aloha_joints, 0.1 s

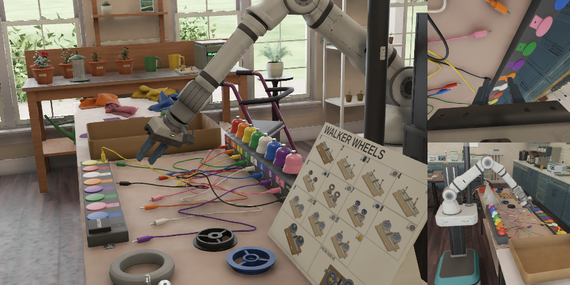R joints -91 45 92 -73 17 -48, 114 724 908, 27 60 -75, -48 76 43, 34. Torso joints 492. Base. Camera -1252 827 1302, 95 -20 -26, -22 -97 -4
[-1.580, 0.782, 1.602, -1.271, 0.292, -0.831, 0.30, 0.492, 0.000, 0.000, 0.000]

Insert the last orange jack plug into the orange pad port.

[-1.662, 0.753, 1.680, -1.575, 0.288, -0.909, 0.30, 0.492, 0.000, 0.000, 0.000]
